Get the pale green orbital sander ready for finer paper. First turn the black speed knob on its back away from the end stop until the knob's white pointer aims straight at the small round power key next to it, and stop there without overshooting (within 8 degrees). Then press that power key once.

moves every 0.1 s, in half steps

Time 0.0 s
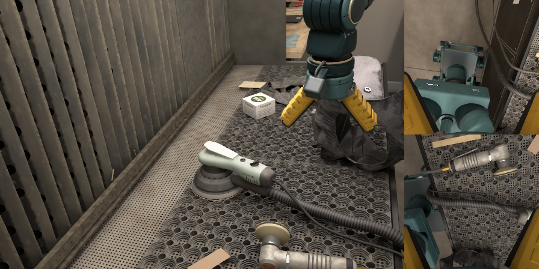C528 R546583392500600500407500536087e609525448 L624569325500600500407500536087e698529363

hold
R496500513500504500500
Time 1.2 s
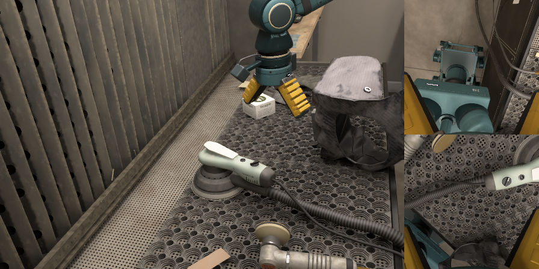C528 R531593435500600500435501576087e612525451 L624569325500600500407500536087e698529363

R472560575500532502500
R475570568500530500500
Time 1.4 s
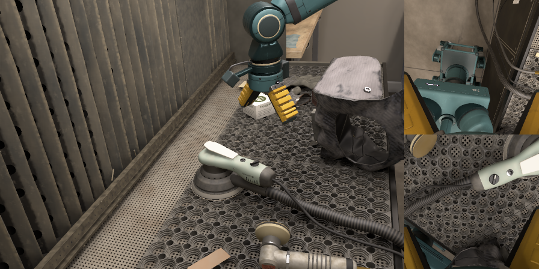C528 R528599442500600499444501583087e609525449 L624569325500600500407500536087e699529363

R480578557502530500500
R484580543502528500500
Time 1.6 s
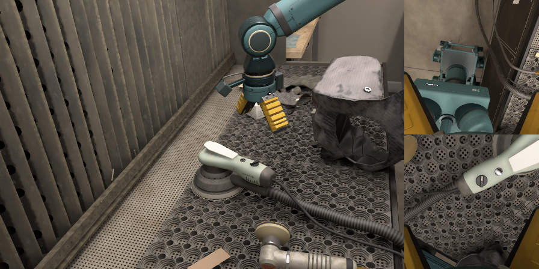C528 R526608448501600500453500588087e605526448 L623569325500600500407500536087e699529363

R490572530500524502500
R493558519500518502500
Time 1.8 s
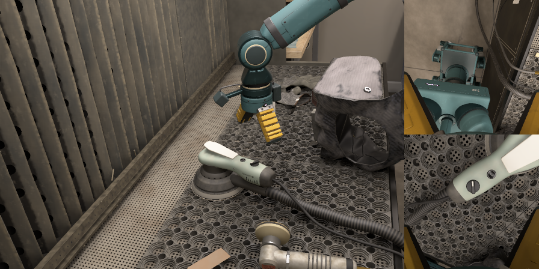C528 R525615451500600500461500592087e600527446 L623569325500600500407500536087e699529363

R498546512500514500500
R499528506500510500500
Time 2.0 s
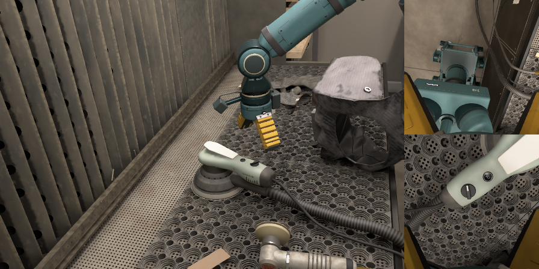C528 R524620452501600500465500594087e597528445 L623569325500600500407500536087e699529363

hold
R500502500
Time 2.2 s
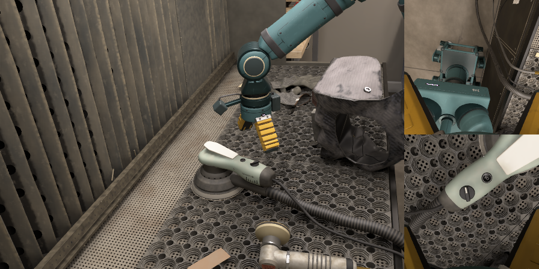C528 R524620452500600500466500594087e597529444 L624569325500600500407500536087e698529363

hold
R500500498500500500460
R499506496500500500460
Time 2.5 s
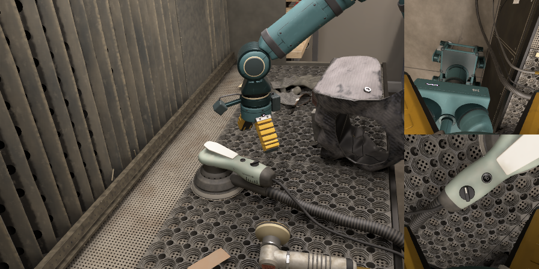C528 R524620452500600500466500594087e597529444 L623569325500600500407500536087e698529363

R499514492500500500460
R499528492
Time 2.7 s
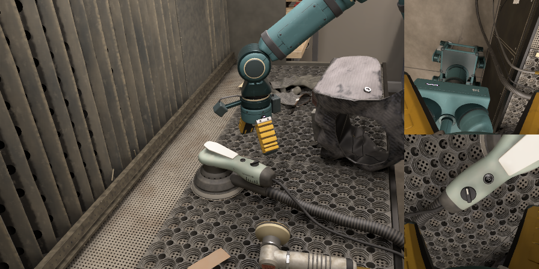C528 R524622452500600500466500594071e596529444 L624569325500600500407500536087e698529363

R497542492500500500460
R499546496500500500471
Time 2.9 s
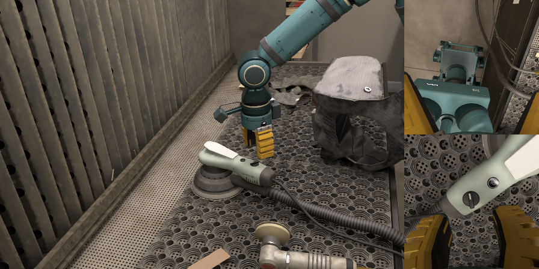C528 R524626451500600500466500594034e593530443 L624569325500600500407500536087e698529363

R500538498
R500526500
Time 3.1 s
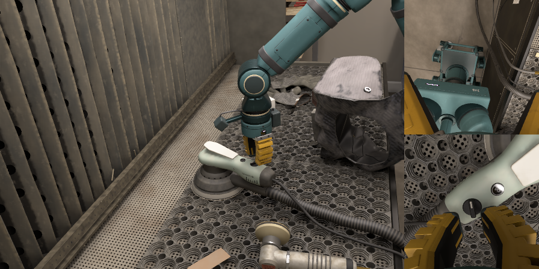C528 R524630450500600500466500594022e591531442 L623569325500600500407500536087e699529363

R500518502
R500510500
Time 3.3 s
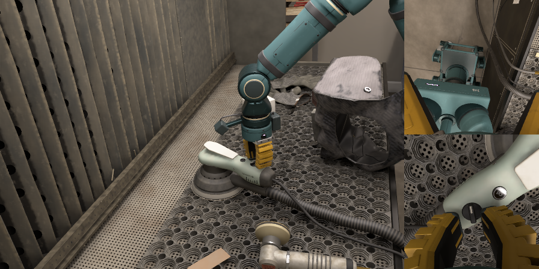C528 R524632451500600500466500594022e590531441 L624569325500600500407500536087e698529363

R500504500
hold
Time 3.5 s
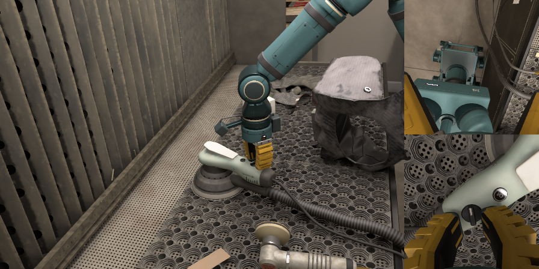C528 R524633451500600500466500594022e589531441 L624569325500600500407500536087e698529363

R500500500500500500478
hold
hold
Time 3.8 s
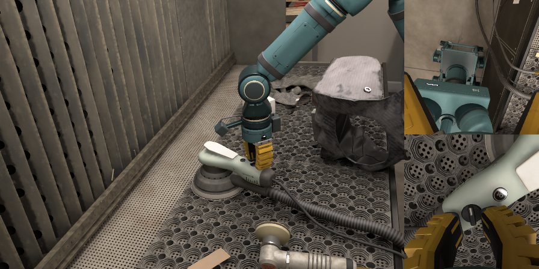C528 R524633451500600500466500594020e589531441 L624569325500600500407500536087e698529363

hold
hold
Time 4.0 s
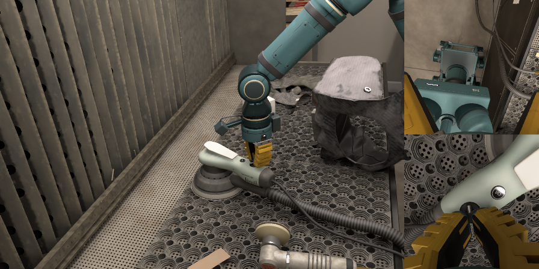C528 R524633451500600500466500594002e589531441 L624569325500600500407500536087e698529363

hold
hold
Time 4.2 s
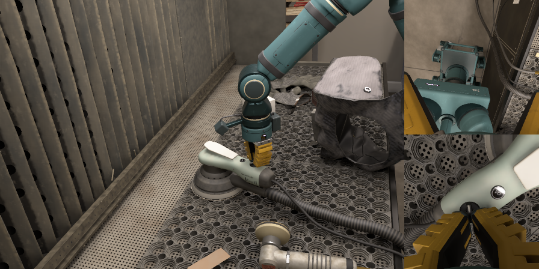C528 R524632451500600500466500594001e590531441 L624569325500600500407500536087e698529363

hold
hold
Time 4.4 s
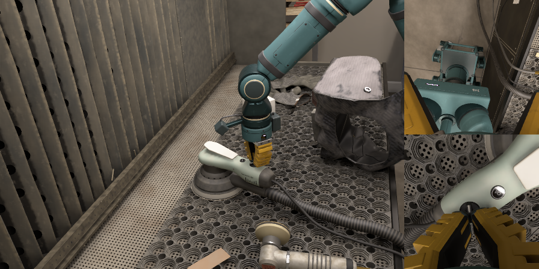C528 R524632451500600500466500594001e590531441 L624569325500600500407500536087e698529363

hold
R502506500500512500500
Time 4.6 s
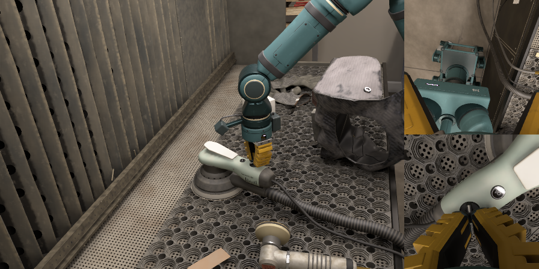C528 R524632451500600500466500594001e590531441 L624569325500600500407500536087e698529363

R502506498500528500500
R501506496500544500500
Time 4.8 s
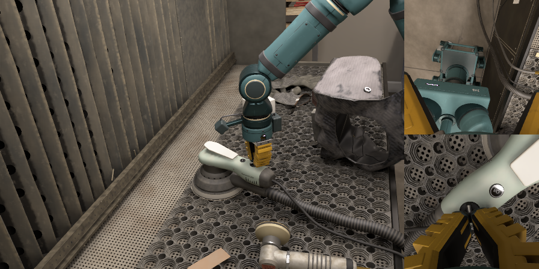C528 R524632450499600500475500597001e590531442 L624569325500600500407500536087e698529363

R499506494500556498500
R499506494500562498500
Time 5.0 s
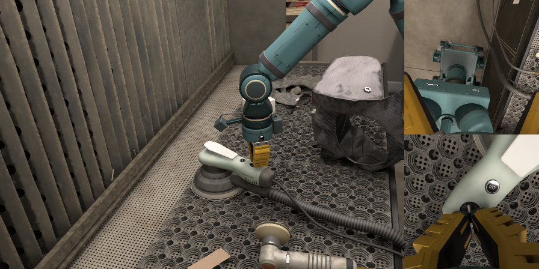C528 R524632450500600500494500600001e590531441 L624569325500600500407500536087e698529363

R499506494500564498500
R499506496500562500500
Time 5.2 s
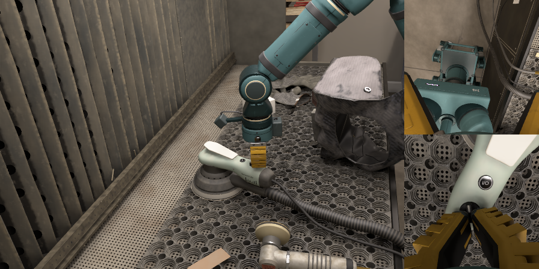C528 R524632449500600500517500598001e590531441 L624569325500600500407500536087e698529363

R499508496500562500500
R497506496500556498500
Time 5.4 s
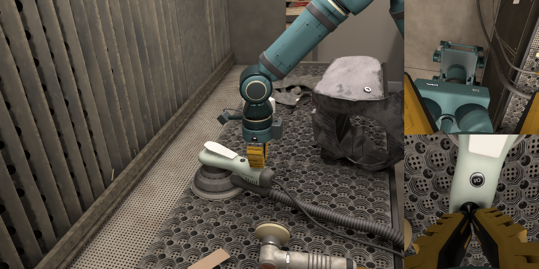C528 R524632449499600500539501592001e590531441 L624569325500600500407500536087e698529363

R497506496500548498500
R497506496500536498500
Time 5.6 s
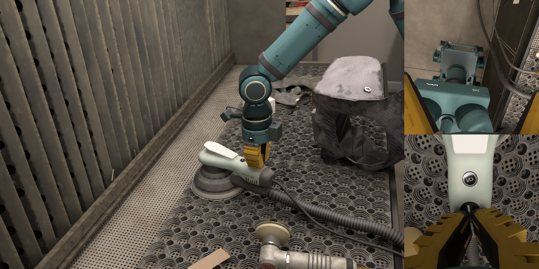C528 R524632448500600500555500584001e590531441 L624569325500600500407500536087e698529363

R498506498500524500512
R500506500500512500500
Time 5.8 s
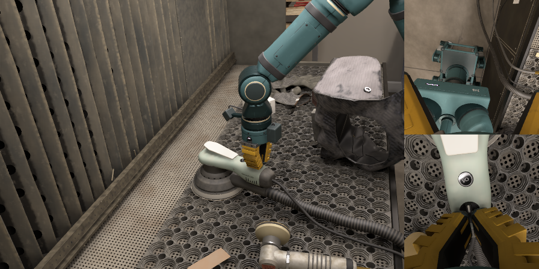C528 R524632448500600500562500578001e589531441 L624569325500600500407500536087e698529363

R500504500
R500498500
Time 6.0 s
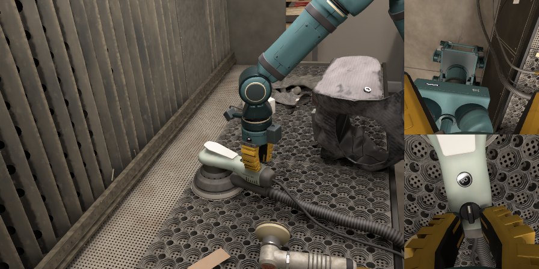C528 R524633448500600500564500577020e589531441 L624569325500600500407500536087e698529363

R500490500
R498484502
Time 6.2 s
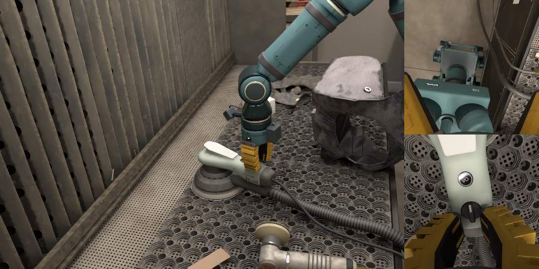C528 R524632448500600500564500577020e590531441 L624569325500600500407500536087e698529363

R495482505
R495488505
